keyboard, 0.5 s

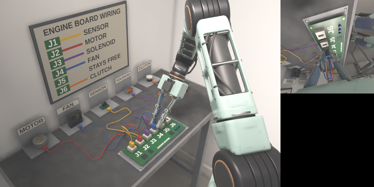R 64 634 714, -40 82 -42, 74 1 -68, 17. Camera 694, 0 57 82, 100 1 0

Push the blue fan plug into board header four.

> f6 x17
